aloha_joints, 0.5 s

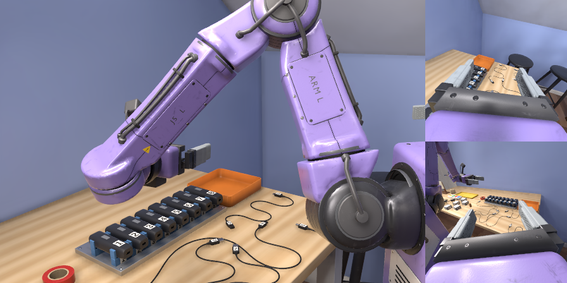R joints 143 64 50 144 54 -14 56, 351 7 1086, 18 98 -7, 98 -17 11, 94. L joints 161 8 -83 127 136 -139 90, 313 488 1066, 90 -41 -14, -42 -91 -2, 94. Torso joints 629. Camera -477 427 1321, 96 0 -29, -2 -100 -5
[2.812, 0.145, -1.457, 2.211, 2.381, -2.431, 1.566, 1.00, 2.499, 1.126, 0.879, 2.505, 0.945, -0.236, 0.973, 1.00, 0.629]

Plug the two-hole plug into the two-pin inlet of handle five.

[2.696, 0.036, -1.022, 2.161, 1.898, -1.785, 1.610, 1.00, 2.505, 1.125, 0.877, 2.505, 0.944, -0.238, 0.979, 1.00, 0.628]
